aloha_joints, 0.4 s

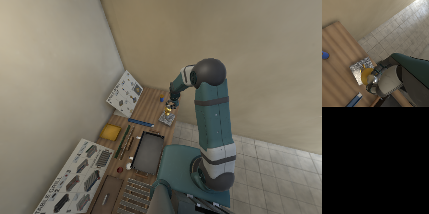R joints -28 42 108 30 111, 482 251 277, -7 60 -80, 9 -79 -60, 24, tips 15 28 124, 21 67 125, 4 66 125. Torso joints 869. Camera 5 190 1026, 51 13 -85, 26 -97 0
[-0.483, 0.733, 1.886, 0.524, 1.939, 0.25, 0.015, 0.028, 0.124, 0.021, 0.067, 0.125, 0.004, 0.066, 0.125, 0.869]

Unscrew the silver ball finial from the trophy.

[-0.466, 0.792, 1.754, 0.602, 1.068, 0.09, 0.017, 0.046, 0.119, 0.021, 0.055, 0.121, 0.004, 0.061, 0.123, 0.869]
